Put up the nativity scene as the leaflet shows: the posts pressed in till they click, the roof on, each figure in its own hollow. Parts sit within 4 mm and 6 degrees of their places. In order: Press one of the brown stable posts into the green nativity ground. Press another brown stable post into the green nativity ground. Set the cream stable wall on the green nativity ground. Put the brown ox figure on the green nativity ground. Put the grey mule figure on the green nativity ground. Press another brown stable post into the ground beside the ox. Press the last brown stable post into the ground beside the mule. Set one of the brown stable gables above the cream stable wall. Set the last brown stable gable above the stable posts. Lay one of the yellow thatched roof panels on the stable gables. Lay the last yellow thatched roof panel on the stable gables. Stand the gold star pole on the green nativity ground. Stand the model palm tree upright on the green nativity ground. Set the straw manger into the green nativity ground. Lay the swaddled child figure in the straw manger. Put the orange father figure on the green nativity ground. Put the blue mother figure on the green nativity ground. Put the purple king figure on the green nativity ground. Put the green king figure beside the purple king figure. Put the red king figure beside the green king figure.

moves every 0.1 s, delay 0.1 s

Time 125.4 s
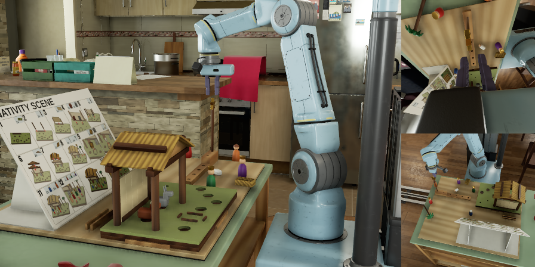C512 R509553637501600499596499474017e562493576

R502504509500503501500
hold
hold
hold
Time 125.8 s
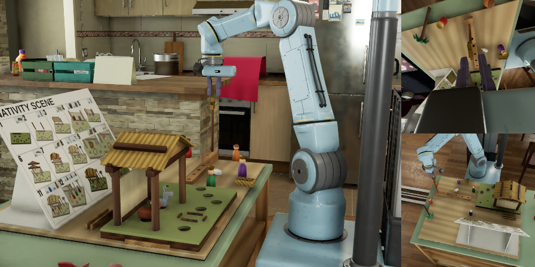C512 R509554639500600499596500471017e562494578

hold
hold
R500504500500501500500
R499509500500502500500
R499514500
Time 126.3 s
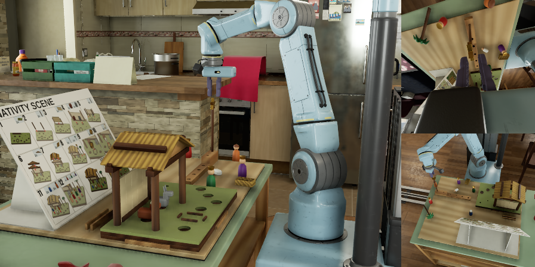C512 R509555639500600499595500470017e562494578

R500517500
R501516500
R501513500
R501509499
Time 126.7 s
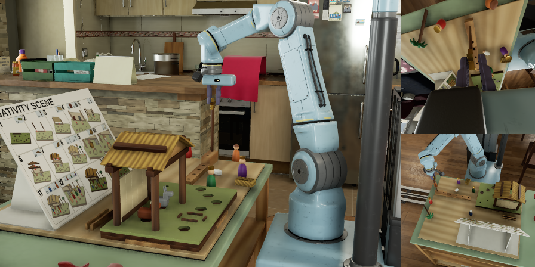C512 R509563639500600499595500469017e561494579

R502504499
hold
hold
R500500500499500500491
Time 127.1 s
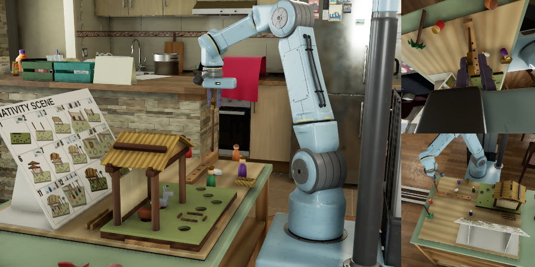C512 R510564638500600499595500469017e561494579

hold
hold
R500501500500500500497
hold
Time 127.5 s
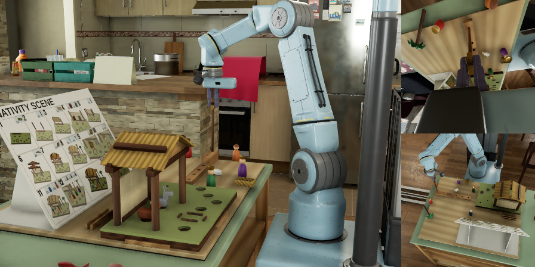C512 R510564639500600498595500469009e561494579

hold
R500500500
R500495500
R500488500
R500476499
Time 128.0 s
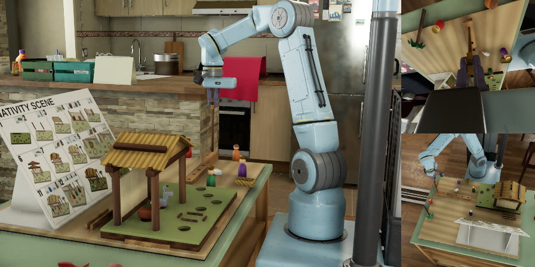C512 R510563639499600498595500469008e561494579

R499468497
R496472488
R493482477
R489491463
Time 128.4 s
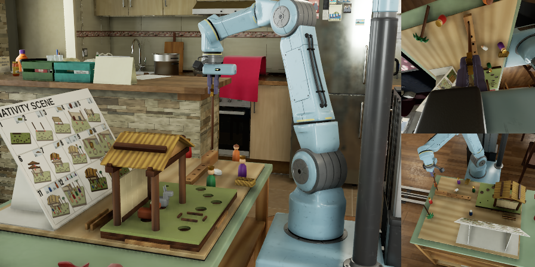C512 R509551635500600498595500469008e563493574

R487497452
R485500448
R485500448
R485500447
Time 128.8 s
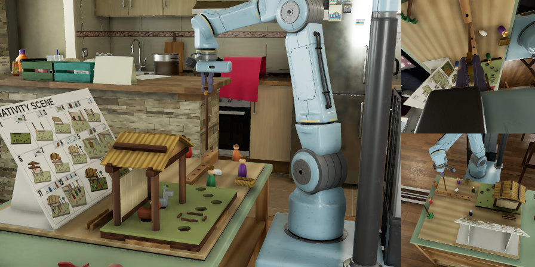C512 R503549614500600499595500469008e566490562

R485500447500499500500
R485500448
R485500447
R486500448500500500500
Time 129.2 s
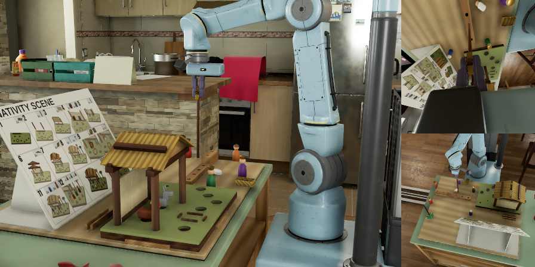C512 R497550594500600499595500470008e568489555

R485500447
R485500447
R485500448
R485501449
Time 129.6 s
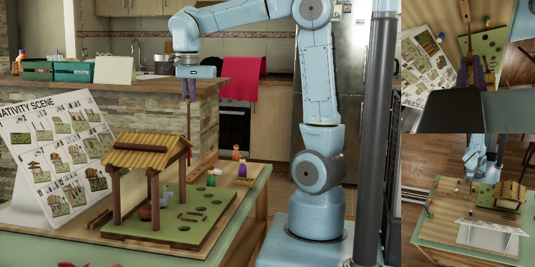C512 R491550570500600500595500470008e569489550

R486505453
R489513462
R493519473
R496516485
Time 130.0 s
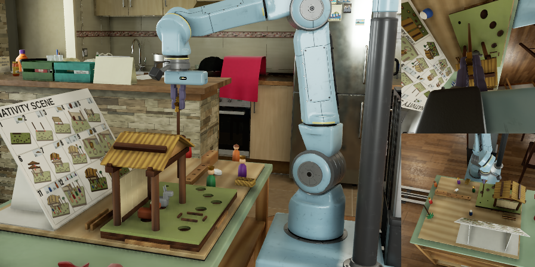C512 R485554549500600500595500470008e564489551

R498509494
R499504498
hold
hold
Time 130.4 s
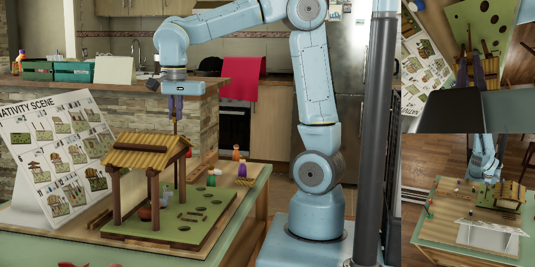C512 R484557546500600499595500470008e563489551

hold
R496500497
R493500492
R491500491499500500500
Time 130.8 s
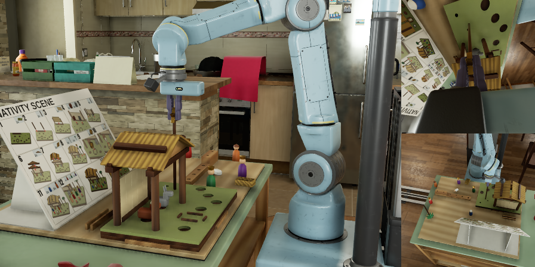C512 R482557544500600499595500470008e562489552

R492500491e490502508
R495501495
R498503500
R500504499
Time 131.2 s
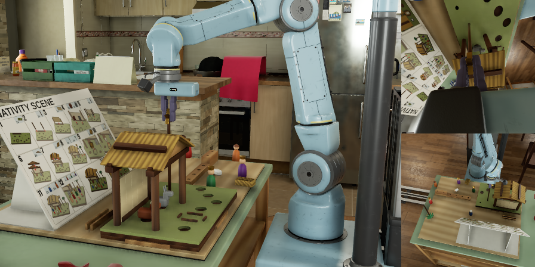C512 R480558542500600499595500470008e559490554

R500504500
R501506500
R501508501
R502508501
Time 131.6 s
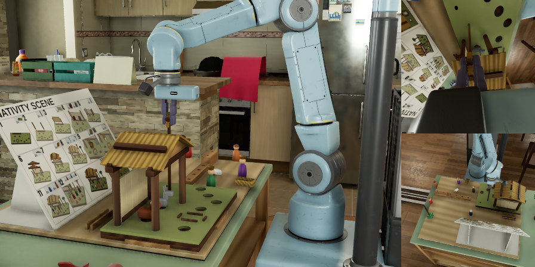C512 R480560542500600498595500470008e559490554

R504507502
hold
R502502501500500499500
hold
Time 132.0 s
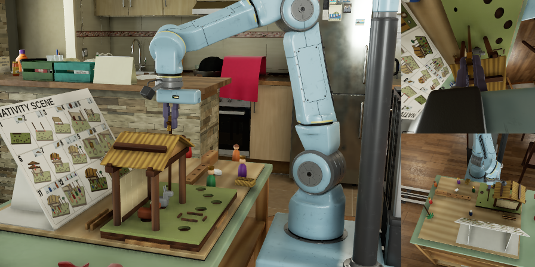C512 R481562542499600498595500470008e559490554

hold
R500501500
R500500500500500499509
hold
hold
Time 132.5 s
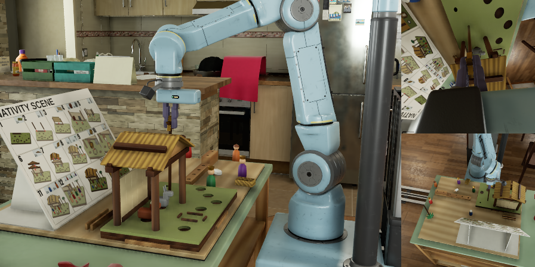C512 R481562542499600498595500470011e559490554

hold
hold
R499499501
R497498501
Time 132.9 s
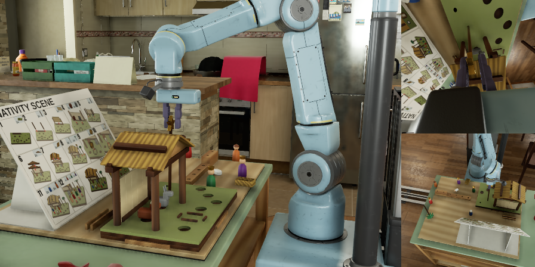C512 R481562542500600498595500470017e559490554

R498495501
R499491500
R500483501
R501477503
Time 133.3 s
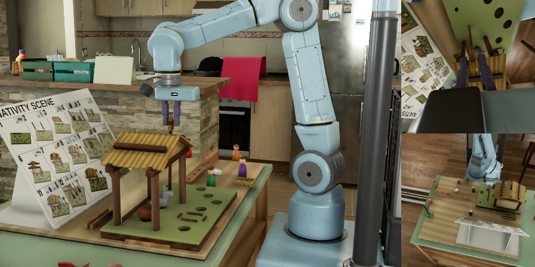C512 R480559543500600498595499470017e560490554

R503480509501501499500
R504487517502503499500
R502494527502506499500
R499498534503507499500
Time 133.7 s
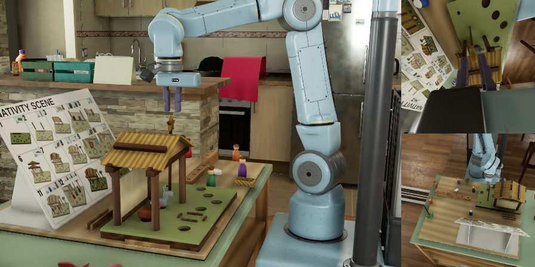C512 R481551548501600500594499467017e562490553

R493501533503506499500
R489501527502505499500
R491500516502504499500
R495500508
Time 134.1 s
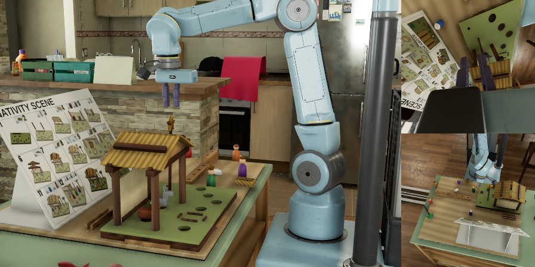C512 R478551561502600503591499458017e557491558

R498500502
R499500501
hold
hold
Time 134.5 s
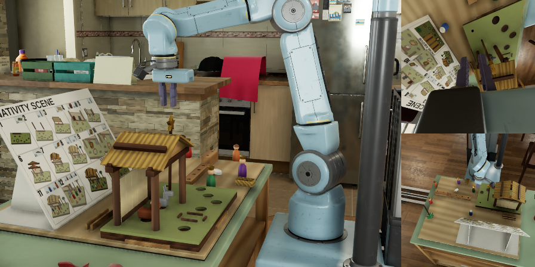C512 R477551563503600504591499457017e557491558

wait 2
B500498500
B500491500
B500480500
B500469500
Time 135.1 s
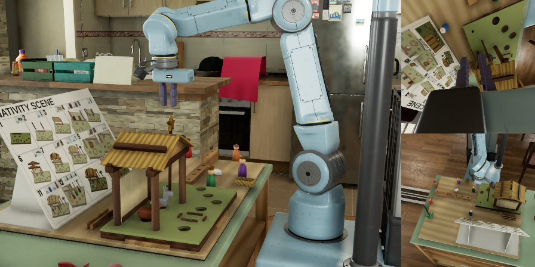C512 R478551564503600504591499458017e557491559

B500459500
B500451500
B500445500
B500440499
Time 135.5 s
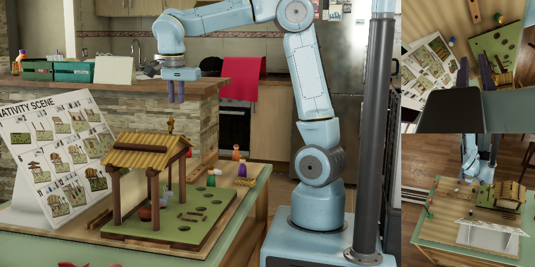C512 R483551580503600504591499458017e562491576

B500437499
B500435500
B500437500
B500440500
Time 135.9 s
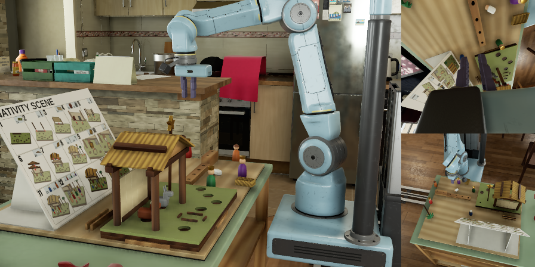C512 R492551610503600504590499457017e573491608

B500444500
B500451500
B500458500
B500467500
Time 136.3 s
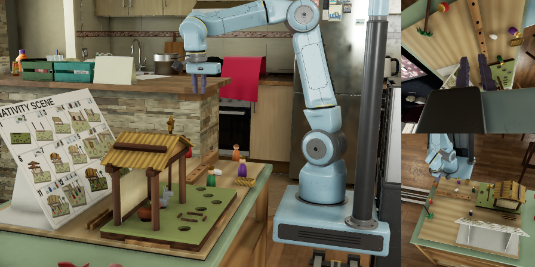C512 R499551630503600504590499457017e578491626

B500477500
B500487500
hold
hold
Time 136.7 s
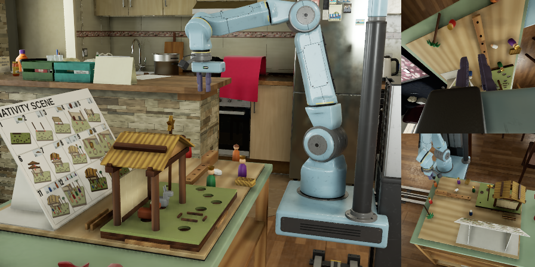C512 R502551641503600504590499457017e582491636

hold
hold
hold
hold
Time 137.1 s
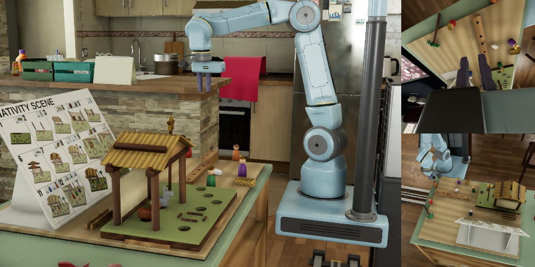C512 R502551641503600504590499457017e581491636

R499498501500501500500
R497496502501502500500
R491498506502505499500
R484500509502509498500
R477502514503513498500
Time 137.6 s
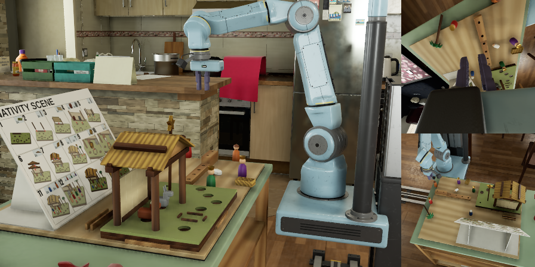C512 R499550643504600505588499452017e577492639

R474504516504515498500
R473514517504516497500
R473526517504516497500
R474536516504515497500
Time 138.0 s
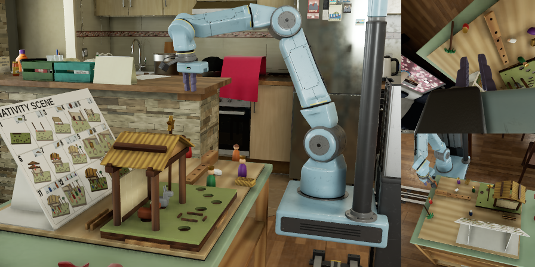C512 R489553649509599509577499436017e566496644

R475541514503514497500
R476544514503514497500
R477544514503514497500e466525514
R480544512502512498500
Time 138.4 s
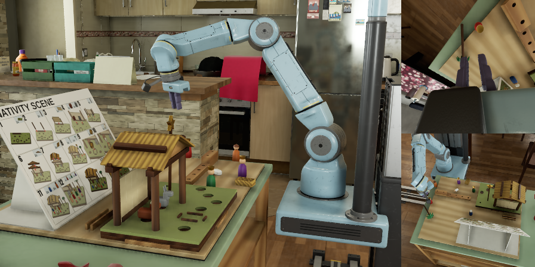C512 R477573656518598511558499418017e546509651

R482544511502510498500
R488538507501507498500
R494529503501504499500
R499517502
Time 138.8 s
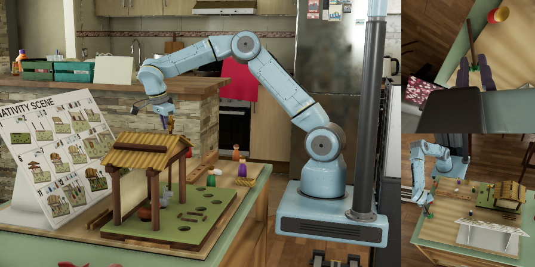C512 R470589660522597511547499411017e537516653

R499508500
R500503500
hold
hold
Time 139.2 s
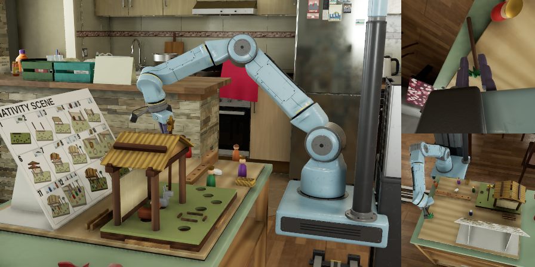C512 R470594660522597511545500411017e536518654

hold
R500499500
Re502503502
Re503506501
Re503508499
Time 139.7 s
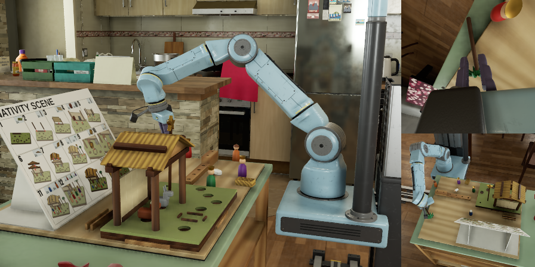C512 R470594660522597511545500411017e536519654

Re503510498
R500499500e504512497
Re504514496
Re504515496
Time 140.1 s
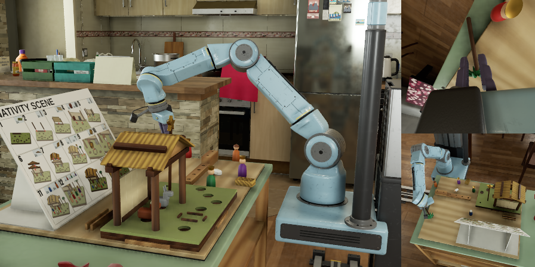C512 R470594660522597511545500411017e537523654

Re503516497
Re503516497
Re503516496
Re502515496
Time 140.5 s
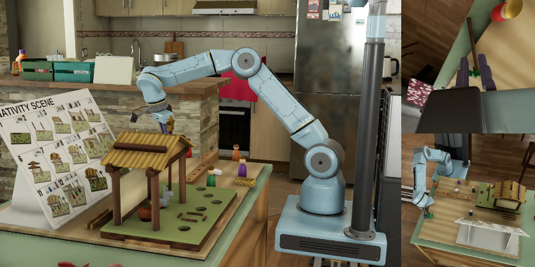C512 R470593660522597511545500411017e539532652

Re502513497
R500501500e501511498
Re501509499
R500501500
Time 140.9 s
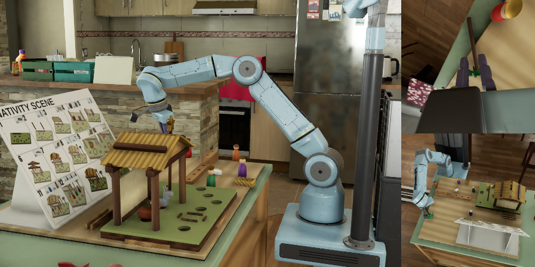C512 R470593660522597511545500411017e540537651

hold
hold
hold
hold
R500506498500500501500
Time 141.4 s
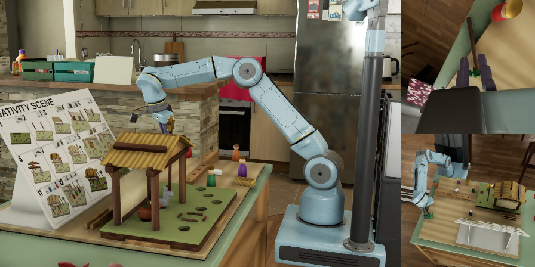C512 R470594660522597511545500411017e540537651

R501511496
R501513497500500501500
R500514499
R499518500
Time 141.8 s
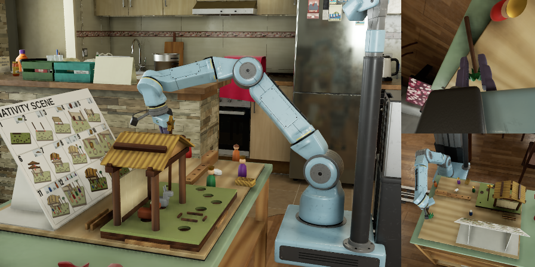C512 R470597659521597511545500411017e540536651

R499522500
R500522500
R501518500
R501511499
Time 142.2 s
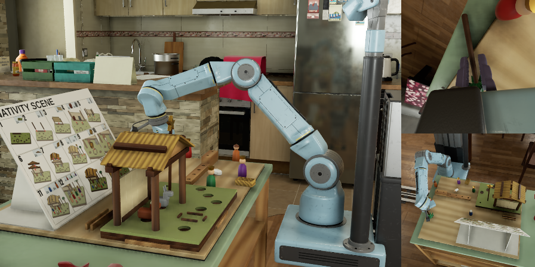C512 R470606659521597511545500411017e539538652

R501506498500500500483
hold
hold
hold
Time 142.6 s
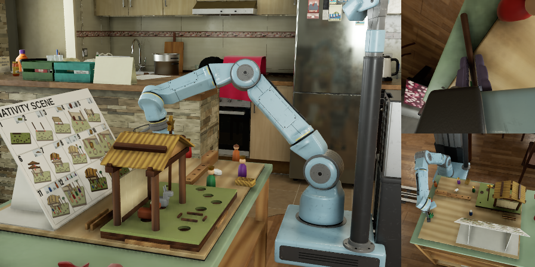C512 R470610659521597511545501411010e538538652

hold
R500496500
R500490498500500501500
R500477491499497503500
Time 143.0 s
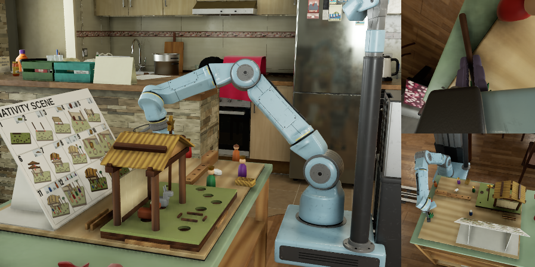C512 R470608659521597511545501411009e539538652

R500464483497494505500e516488494
R501459473495491508500
R501463464493488511500
R501471455491486513500
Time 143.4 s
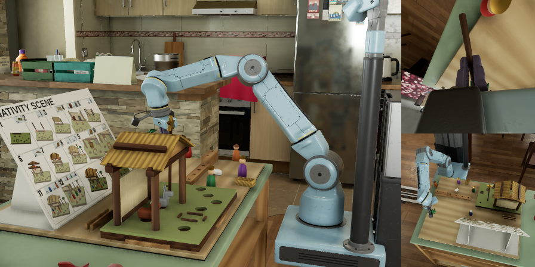C512 R470595651512599508553501415009e545533649

R501479449488484514500
R502488446487482514500
R503495445486482513500e518491500
R503499443484482512500e513495504
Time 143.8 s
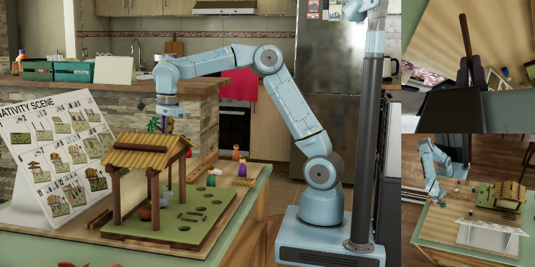C512 R471586630492599493571501430009e556525645

R503500443482482512500e508497506
R504499441482481511500e502500508
R504499442482481509500
R504499442481481508500
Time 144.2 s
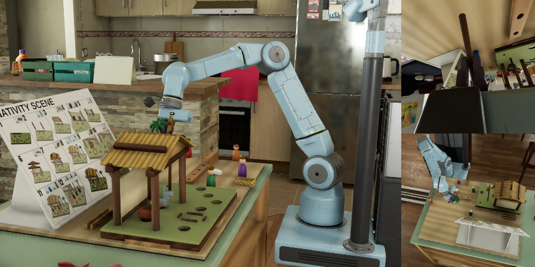C512 R473585601480590461590501455009e558524648

R505499442480481507500
R507498442479481505500e472522519
R507499443479482503500e465529519
R507498445480482502500e460533514
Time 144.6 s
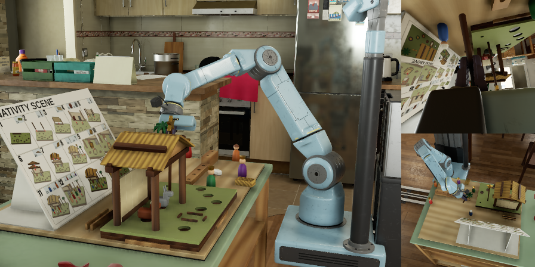C512 R475584579486575436598500479009e551530653

R506499449481483501500
R505505460484487500500
R504511471489490500500
R503511483494494500500
